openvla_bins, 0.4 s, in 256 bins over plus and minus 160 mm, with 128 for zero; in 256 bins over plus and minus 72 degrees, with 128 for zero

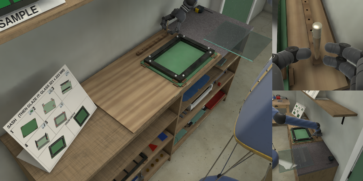R 209 -422 1863, -63 72 29, -54 -68 50, 24, tips 0 -24 158, 15 23 160, -15 22 160. Base. Camera 1124, 0 -69 -73

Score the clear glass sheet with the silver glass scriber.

128 125 125 104 98 149 42 128 128 128 128 128 128 128 128 128 128 128 128
